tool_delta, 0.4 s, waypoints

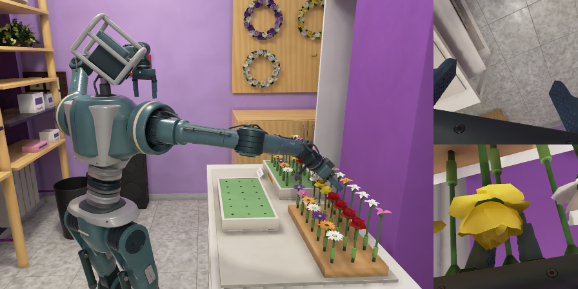R 459 477 1136, 71 71 2, -3 1 100, 22. L -339 174 1526, 0 100 0, -83 0 56, 110. Base. Camera 639, 0 26 96, 100 0 0

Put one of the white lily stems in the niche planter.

R500500499500500500478 L500500500 B500500500
